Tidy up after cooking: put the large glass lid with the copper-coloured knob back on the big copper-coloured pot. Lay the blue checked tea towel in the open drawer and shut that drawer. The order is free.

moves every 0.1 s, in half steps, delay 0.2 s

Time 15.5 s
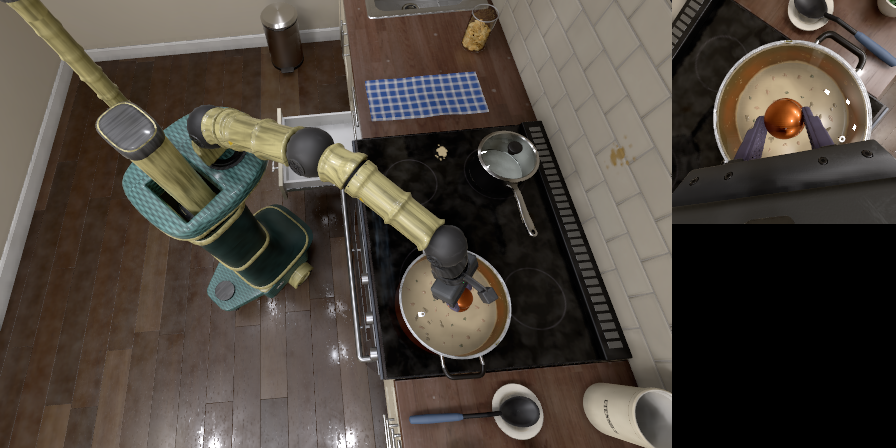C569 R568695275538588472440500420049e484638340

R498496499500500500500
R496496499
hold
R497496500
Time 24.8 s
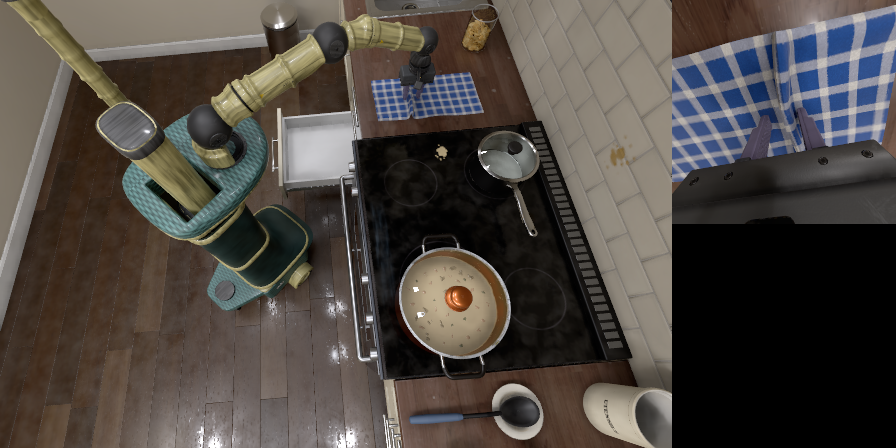C569 R562737463501600501400501490030e492657437

R502506494499502502490
R502508494499502502490
R502506494500500500491
R501506496500500500494
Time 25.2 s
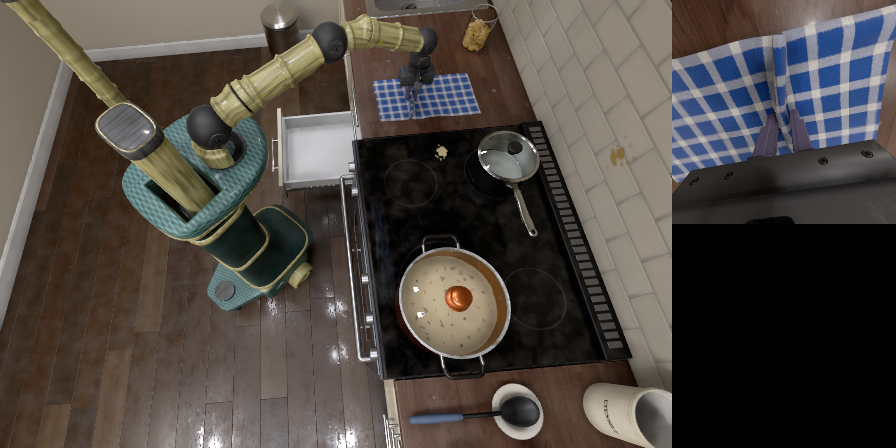C569 R563737463501600501400501491008e492657437

hold
hold
hold
R494494498500498500500
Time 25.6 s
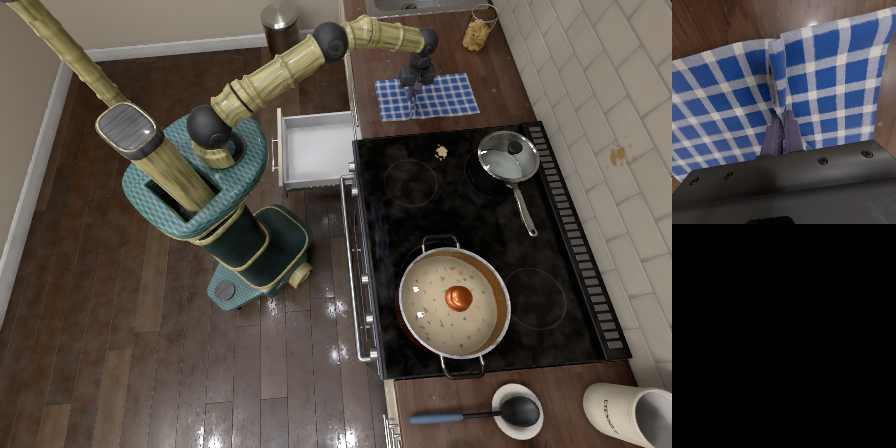C569 R563737463501600501400501491005e492657437

R490478497500494500490
R483448498500488500500
R475422502499482502500
R469404500499478502500
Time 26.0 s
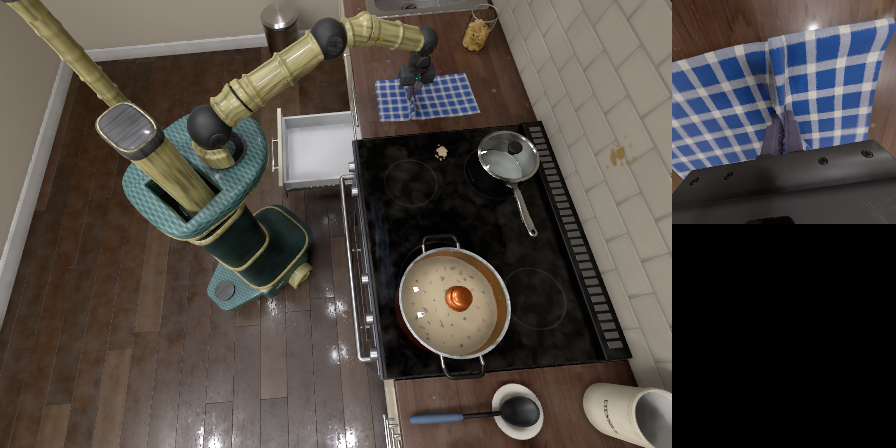C569 R561732461501600501401501487004e490650437

R466398497499476502500
R459398496500476500500
R450404494499476502500
R436410492499474502500
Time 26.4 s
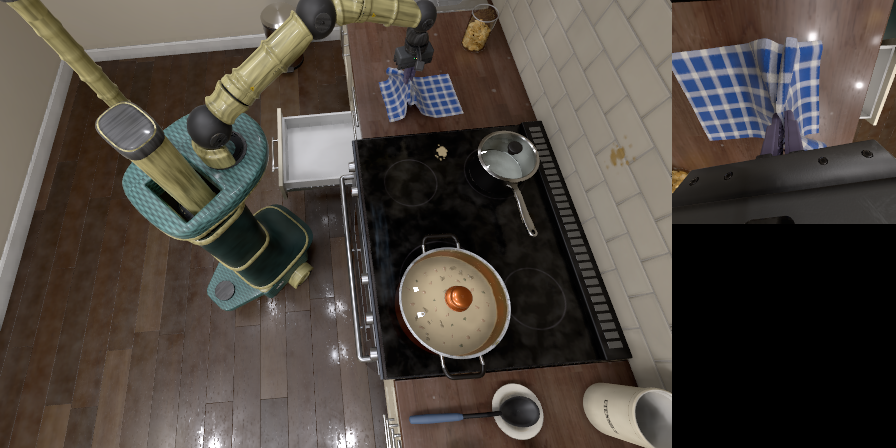C569 R552708461500600500405501468004e482633436

R425422489499472502500
R414436489500472500500
R401448489500472500500
R397464488499474502500
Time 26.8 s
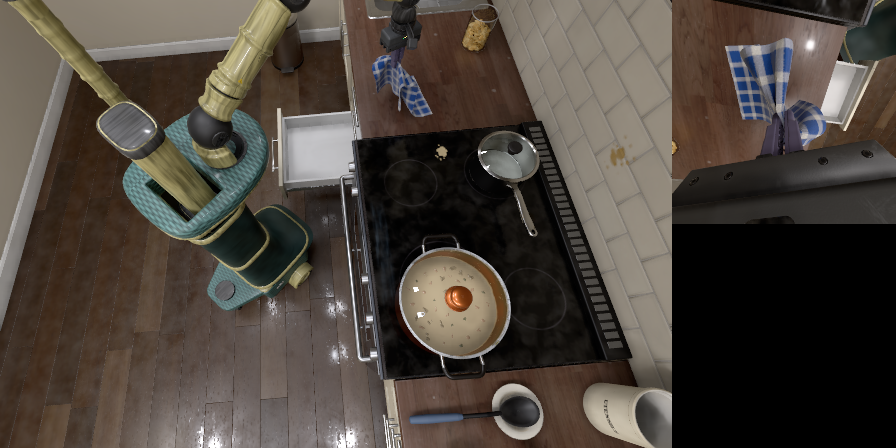C569 R538694460500600500413500451004e468613432

R395478487499476502500
R395488487499478502500
R393490487500478503500
R393492487500476503500
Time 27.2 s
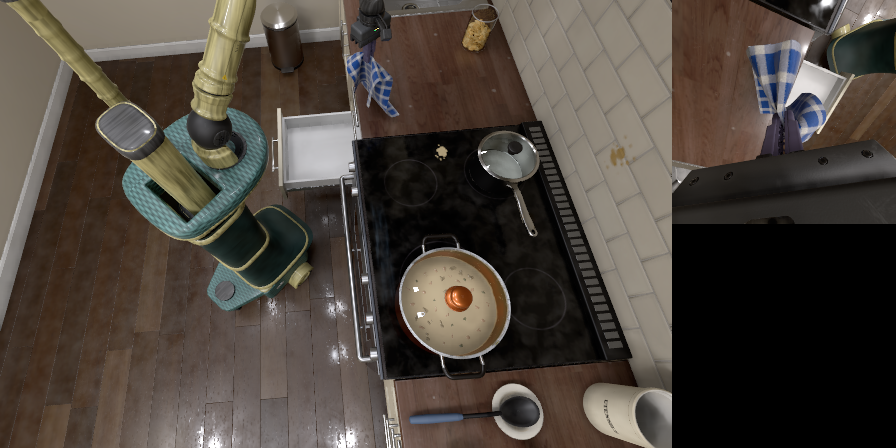C569 R515689457500600500423500436004e450598426

R394498488500476500500
R394512488500474500500
R397528488499470502500
R412552492499466502500
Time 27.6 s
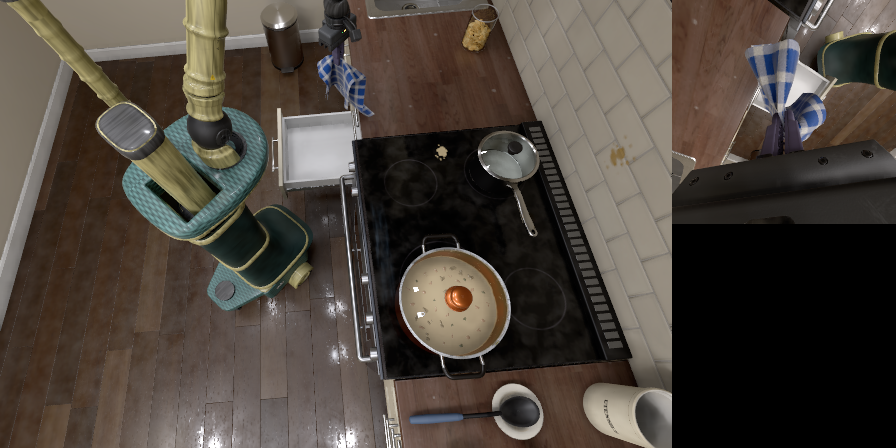C569 R492689455500600500436500423004e436589418

R430572495500466500500
R454590495502466501500
R474600496502468501500
R488606495500470500500
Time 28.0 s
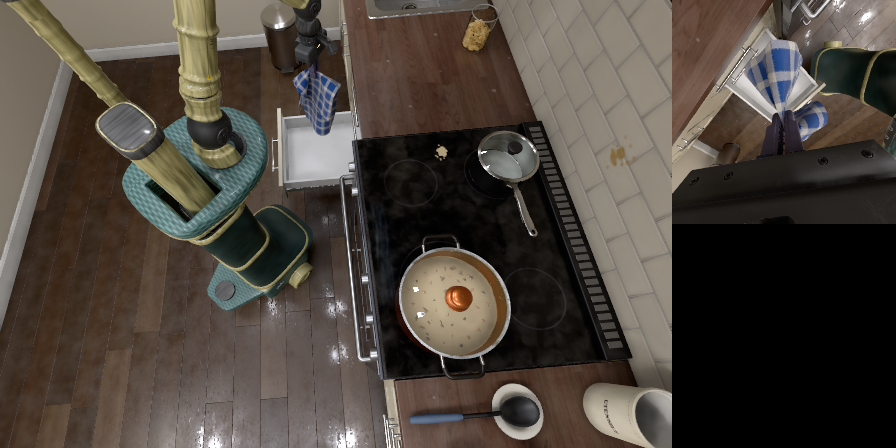C569 R476707453500600500461500408004e435589419

R496606499500470500500
R499608502500472500500
R500608500500472500500
R500606500500472500500
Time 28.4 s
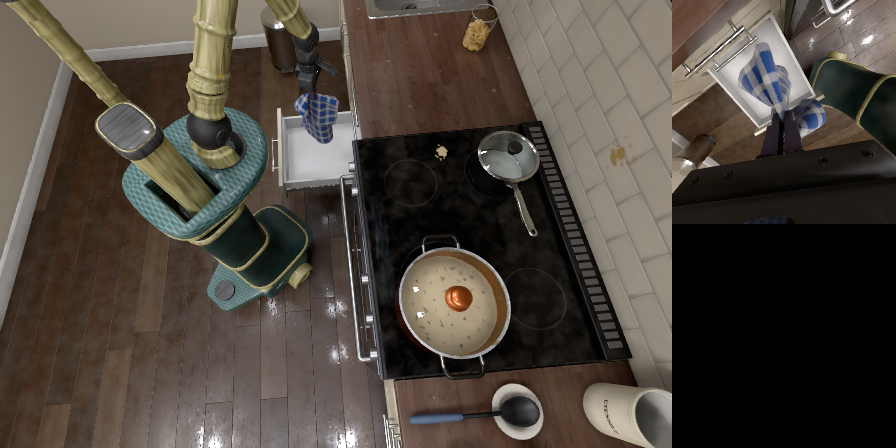C569 R475731453500600499481499402004e448599431

R500606500502474501500
R500600500503474500500
R498588499501478498500
R497560497500484500500
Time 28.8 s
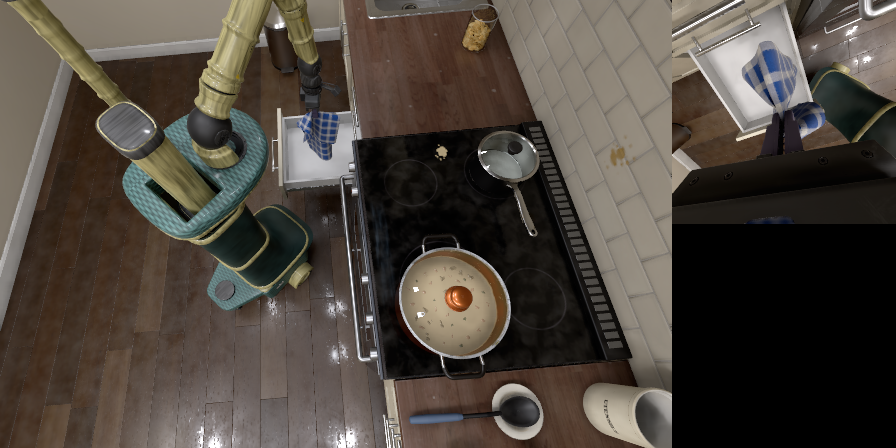C569 R475754453500600500501500400004e463616442

R501536498500490500500
R503516500
R501504498
hold
